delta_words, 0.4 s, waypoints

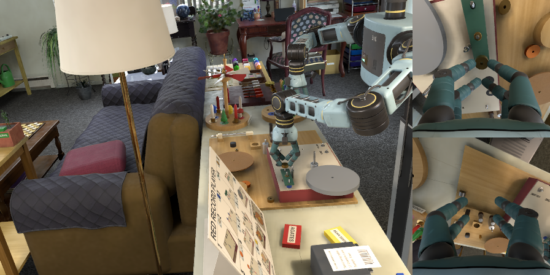R 329 589 1550, 0 100 0, 33 0 -94, 45, tips 18 -30 131, 19 31 131, -19 30 131, -19 -31 131. L 215 661 1197, 0 100 0, -98 0 19, 18, tips 19 18 131, 19 -16 132, -19 -7 128, -19 8 128. Base. Camera 772, -4 42 91, 100 10 0

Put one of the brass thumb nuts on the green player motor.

R right 0 close 1t500500500i500500500m500500500r500500500 L down 9 away 1 tipaway 0 close 15t500494498i500511496m500500500r500499500 B500500500
